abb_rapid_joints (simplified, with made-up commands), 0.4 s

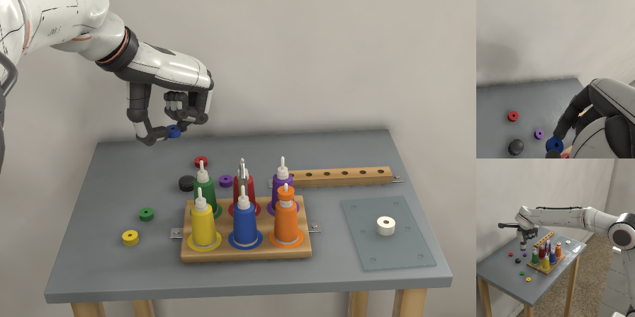R joints -4 18 89 -56 64 55, 719 -54 134, 2 -2 -100, 63 -77 3, 7, tips 25 46 154, 26 85 156, 9 63 89, -14 60 80, -31 59 72. Torso joints 342. Camera -87 -207 627, 83 6 -55, 4 -100 -5
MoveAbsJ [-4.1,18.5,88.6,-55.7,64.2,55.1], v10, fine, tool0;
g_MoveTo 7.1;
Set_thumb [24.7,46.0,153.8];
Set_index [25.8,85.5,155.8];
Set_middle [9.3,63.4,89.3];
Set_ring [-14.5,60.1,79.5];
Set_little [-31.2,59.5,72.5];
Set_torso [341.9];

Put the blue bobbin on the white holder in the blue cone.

MoveAbsJ [3.1,6.7,100.5,-52.9,59.5,50.3], v300, fine, tool0;
g_MoveTo 0.0;
Set_thumb [25.6,52.7,151.5];
Set_index [26.6,80.0,153.2];
Set_middle [9.3,63.5,89.3];
Set_ring [-14.8,60.6,79.1];
Set_little [-30.2,58.5,73.2];
